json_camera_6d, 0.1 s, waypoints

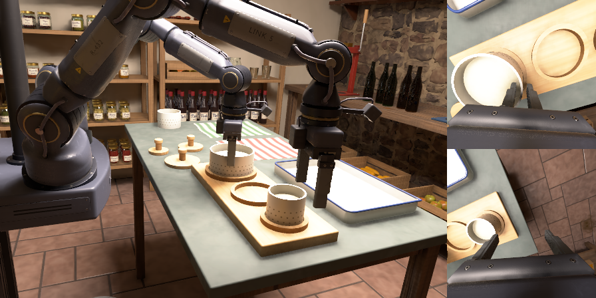R 158 70 640, -5 95 30, 8 31 -95, 98. L 22 30 980, -5 95 31, -7 31 -95, 22. Base. Camera 417, 5 -95 -31
{"right": {"position": [0.158, 0.070, 0.640], "rotation": [0.996, 0.026, 0.089, 0.077, 0.308, -0.948], "gripper": 0.098}, "left": {"position": [0.022, 0.030, 0.980], "rotation": [0.997, 0.066, -0.051, -0.069, 0.309, -0.949], "gripper": 0.022}, "base": [0.000, 0.000, 0.000]}

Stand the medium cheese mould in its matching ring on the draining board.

{"right": {"position": [0.157, 0.069, 0.640], "rotation": [0.995, 0.024, 0.098, 0.085, 0.310, -0.947], "gripper": 0.098}, "left": {"position": [0.020, -0.008, 0.976], "rotation": [0.997, 0.066, -0.049, -0.067, 0.305, -0.950], "gripper": 0.022}, "base": [0.000, 0.000, 0.000]}
